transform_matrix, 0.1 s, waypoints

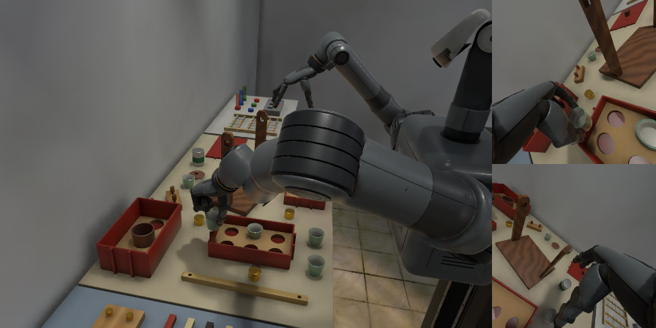R 389 -466 268, 0 0 -100, 100 0 0, 96, tips 17 -13 122, 29 106 124, 6 107 125, -18 107 121. L 548 -24 98, 0 0 -100, -87 50 0, 22, tips 16 -20 123, 26 -72 125, 6 -45 64, -14 -42 57. Base. Camera 346 695 636, 15 -88 -46, -98 -18 4
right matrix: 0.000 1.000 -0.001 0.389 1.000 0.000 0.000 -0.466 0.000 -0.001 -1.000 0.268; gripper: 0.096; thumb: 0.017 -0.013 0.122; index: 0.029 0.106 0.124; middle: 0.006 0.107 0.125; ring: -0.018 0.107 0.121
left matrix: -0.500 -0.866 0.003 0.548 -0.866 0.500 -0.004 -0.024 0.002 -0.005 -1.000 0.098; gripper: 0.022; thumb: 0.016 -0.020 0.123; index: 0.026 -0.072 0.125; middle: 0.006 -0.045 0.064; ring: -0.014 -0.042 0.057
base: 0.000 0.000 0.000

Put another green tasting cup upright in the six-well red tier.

right matrix: 0.000 1.000 0.000 0.389 1.000 0.000 0.000 -0.466 0.000 0.000 -1.000 0.269
left matrix: -0.501 -0.866 0.002 0.513 -0.866 0.501 -0.004 -0.066 0.003 -0.004 -1.000 0.082; gripper: 0.007; thumb: 0.019 -0.030 0.122; index: 0.025 -0.062 0.123; ring: -0.013 -0.043 0.056
